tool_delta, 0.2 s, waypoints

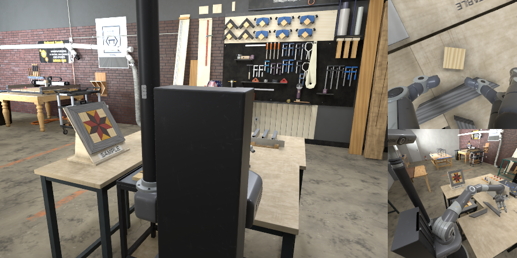R 239 488 1444, 22 97 11, 66 -7 -74, 52, tips 0 -39 161, 30 124 157, 0 36 163, -30 125 157. Base. Camera 543, 0 24 97, 100 -1 0

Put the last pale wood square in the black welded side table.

R531504508500502504501t500500500i500500500m500500500r500500500
